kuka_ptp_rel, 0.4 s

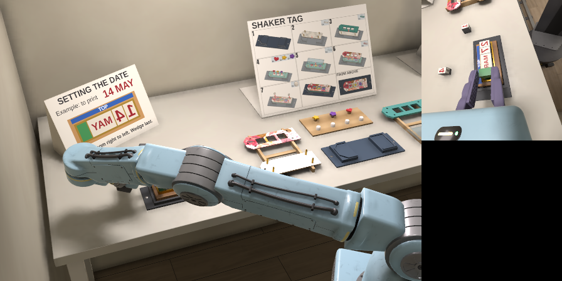R joints 0 79 -25 38 -69 137 -101, 631 -184 65, -71 -48 -51, -56 83 0, 23. Torso joints 502. Base. Camera 262 666 885, 21 -77 -60, -97 -26 0

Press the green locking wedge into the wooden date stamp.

PTP_REL {A1 0.11, A2 0.58, A3 0.40, A4 0.01, A5 0.55, A6 -0.85, A7 1.15}
GRIP(13.2)
